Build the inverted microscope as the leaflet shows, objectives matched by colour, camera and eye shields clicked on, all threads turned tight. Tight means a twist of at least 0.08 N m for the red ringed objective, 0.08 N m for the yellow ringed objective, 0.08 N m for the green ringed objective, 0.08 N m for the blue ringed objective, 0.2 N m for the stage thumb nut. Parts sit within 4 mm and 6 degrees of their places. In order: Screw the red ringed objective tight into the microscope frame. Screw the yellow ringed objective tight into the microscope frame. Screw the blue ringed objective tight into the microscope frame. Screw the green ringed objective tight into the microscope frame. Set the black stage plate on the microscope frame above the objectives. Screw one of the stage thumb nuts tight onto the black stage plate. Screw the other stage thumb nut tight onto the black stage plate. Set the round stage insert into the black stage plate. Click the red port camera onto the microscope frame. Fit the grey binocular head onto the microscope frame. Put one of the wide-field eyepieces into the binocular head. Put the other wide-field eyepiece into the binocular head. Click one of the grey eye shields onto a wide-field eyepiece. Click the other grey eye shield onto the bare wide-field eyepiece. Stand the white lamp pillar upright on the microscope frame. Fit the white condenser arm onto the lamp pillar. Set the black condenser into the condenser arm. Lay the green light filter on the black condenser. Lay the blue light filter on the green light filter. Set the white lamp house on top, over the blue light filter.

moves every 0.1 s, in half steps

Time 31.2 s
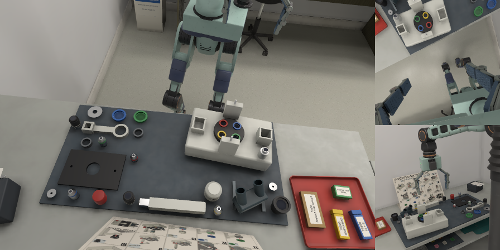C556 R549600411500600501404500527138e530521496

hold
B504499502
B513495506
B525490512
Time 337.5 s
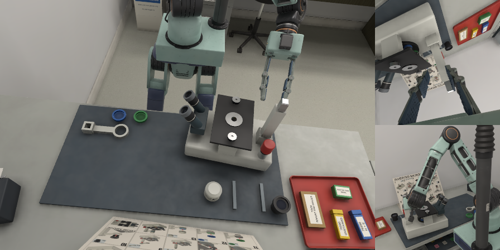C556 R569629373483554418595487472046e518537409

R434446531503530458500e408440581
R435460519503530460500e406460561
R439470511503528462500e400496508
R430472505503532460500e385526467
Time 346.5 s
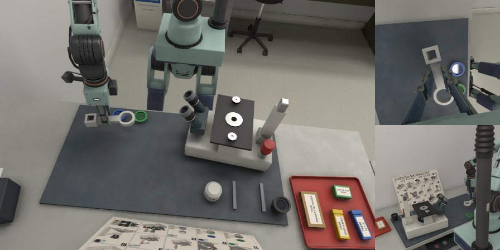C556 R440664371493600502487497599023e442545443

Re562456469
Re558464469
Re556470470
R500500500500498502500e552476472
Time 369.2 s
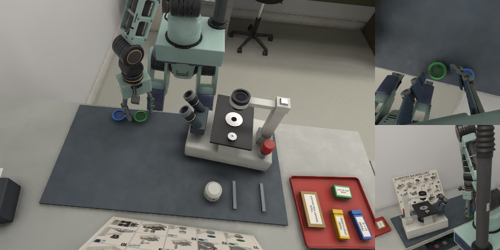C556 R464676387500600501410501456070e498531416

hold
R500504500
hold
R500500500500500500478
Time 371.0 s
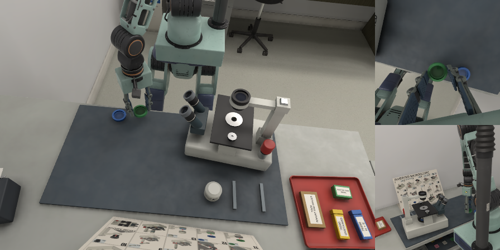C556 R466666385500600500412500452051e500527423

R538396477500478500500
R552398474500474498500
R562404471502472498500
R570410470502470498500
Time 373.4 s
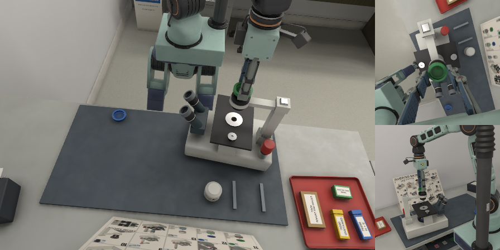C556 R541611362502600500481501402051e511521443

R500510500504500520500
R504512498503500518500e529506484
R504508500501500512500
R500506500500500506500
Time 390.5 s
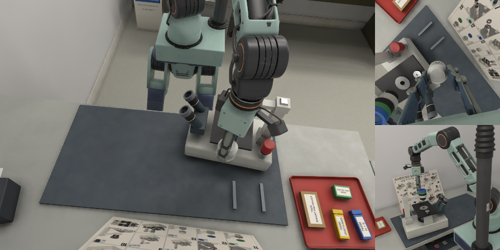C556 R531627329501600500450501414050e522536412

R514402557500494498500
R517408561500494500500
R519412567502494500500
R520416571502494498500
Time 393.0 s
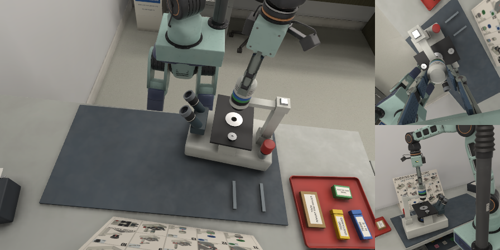C556 R542606361498600502456501410050e513522442

R494502502495500488500
hold
hold
hold
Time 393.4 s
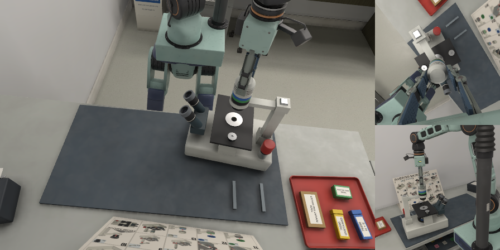C556 R541606362504600500456502410050e511521444

R500500500
R500500500498500500518
hold
hold
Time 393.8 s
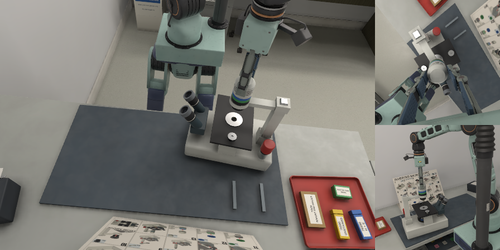C556 R541606362503600499456501410054e511521444

hold
hold
hold
R498480500
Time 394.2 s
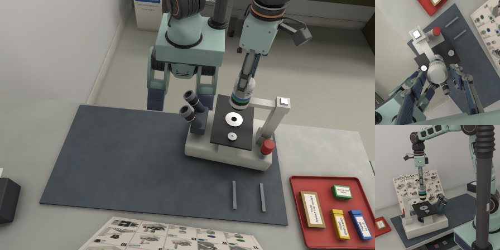C556 R541606362503600499456501410069e511521444

R498460502
R499446510
R499448518
R499468514
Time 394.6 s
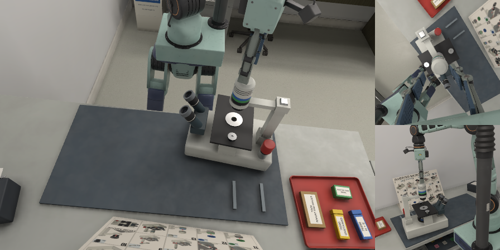C556 R541595364504600499456501410069e509521447

R500488504
R502500500502500500500e512500499
Re514500501
hold
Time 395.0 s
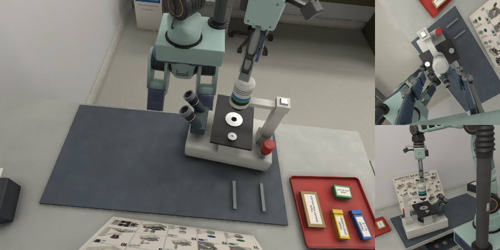C556 R541594364504600500456501410069e510521448

R498500500
R498500502500500500505e504500506
R501490538
R508482580500500500509
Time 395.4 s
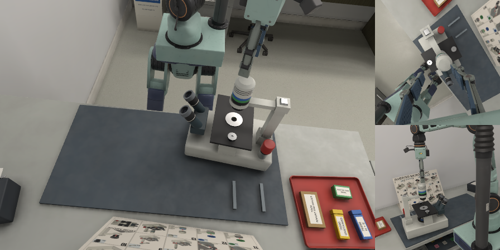C556 R542593370504600500456501410075e508520451

R504484600
R506492604
R507498594
R508500582e438510529
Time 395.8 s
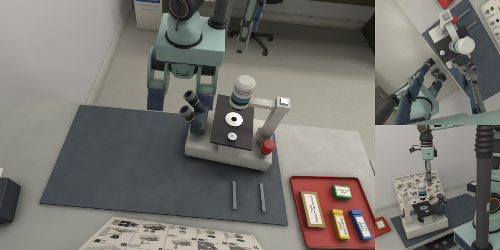C556 R543592391504600499456500410080e489520462

R505500560e457508515
R503500542
R502500522
hold
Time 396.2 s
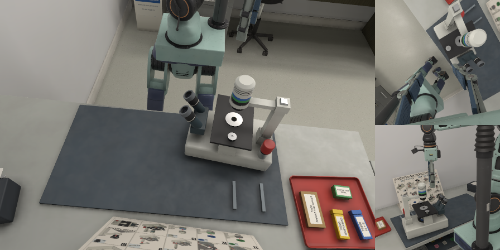C556 R544591399503600499456501410080e482522465

hold
hold
hold
hold
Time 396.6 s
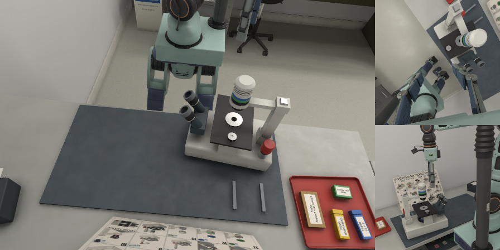C556 R544592399503600500456501410080e483522465

hold
hold
hold
hold
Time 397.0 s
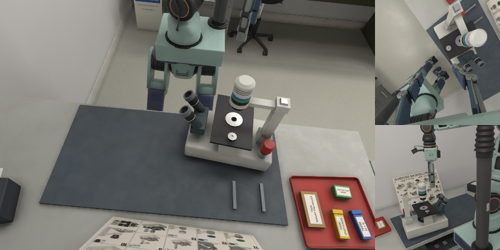C556 R544592399504600500456501410080e483522465

done
